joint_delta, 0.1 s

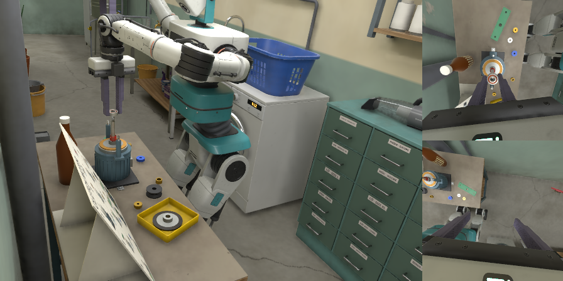R joints -17 131 53 102 136 -106 44, 340 -278 1206, 0 0 -100, 0 -100 0, 128. L joints 104 38 -89 104 103 -97 -12, 433 154 1011, 0 0 -100, -98 -20 0, 31. Torso joints 342. Base. Camera 699 1192 1432, -47 -77 -43, -87 48 11

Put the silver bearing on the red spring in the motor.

L492502496505492507502469
